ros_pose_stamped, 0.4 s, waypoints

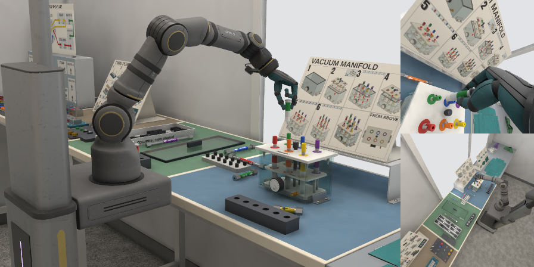R 577 -149 253, -9 -23 -97, 86 -51 5, 4, tips 13 27 104, 13 50 105, 6 37 53. Base. Camera -653 -1241 553, 61 76 -23, 78 -63 0
pose: {position: {x: 0.5765, y: -0.1487, z: 0.2528}, orientation: {x: 0.863, y: 0.489, z: -0.097, w: 0.081}}
gripper: {position: 0.0042}
thumb: {thumb_x: 0.0131, thumb_y: 0.0267, thumb_z: 0.1040}
index: {index_x: 0.0135, index_y: 0.0496, index_z: 0.1052}
middle: {middle_x: 0.0059, middle_y: 0.0374, middle_z: 0.0527}
base: {forward: 0.0000, left: 0.0000, turn_left: 0.000}

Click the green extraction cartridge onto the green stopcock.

pose: {position: {x: 0.5794, y: -0.1548, z: 0.2321}, orientation: {x: 0.863, y: 0.489, z: -0.095, w: 0.085}}
gripper: {position: 0.0000}
thumb: {thumb_x: 0.0159, thumb_y: 0.0397, thumb_z: 0.1000}
index: {index_x: 0.0155, index_y: 0.0377, index_z: 0.1012}
middle: {middle_x: 0.0059, middle_y: 0.0374, middle_z: 0.0526}
